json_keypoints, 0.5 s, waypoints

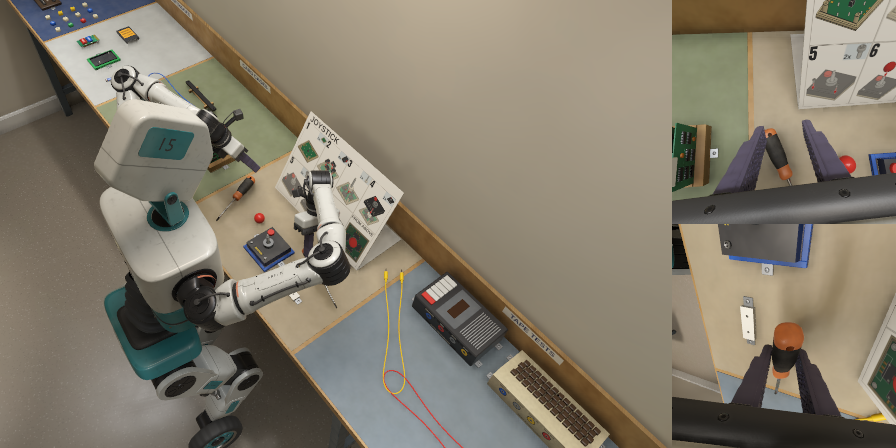R 402 -162 75, -26 -33 -91, 96 1 -28, 33. L 405 232 132, 47 -1 -88, 16 -98 10, 50. Base. Camera -99 -915 1483, 36 48 -80, 83 -55 5
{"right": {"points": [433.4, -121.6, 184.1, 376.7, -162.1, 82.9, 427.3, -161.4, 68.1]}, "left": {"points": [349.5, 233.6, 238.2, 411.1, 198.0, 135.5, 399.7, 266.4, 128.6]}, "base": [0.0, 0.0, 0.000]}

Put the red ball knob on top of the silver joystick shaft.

{"right": {"points": [430.0, -130.1, 242.4, 366.2, -138.6, 140.7, 382.0, -129.9, 132.0]}, "left": {"points": [349.4, 233.7, 237.8, 411.0, 198.2, 135.1, 399.7, 266.6, 128.2]}, "base": [0.1, 0.0, 0.000]}
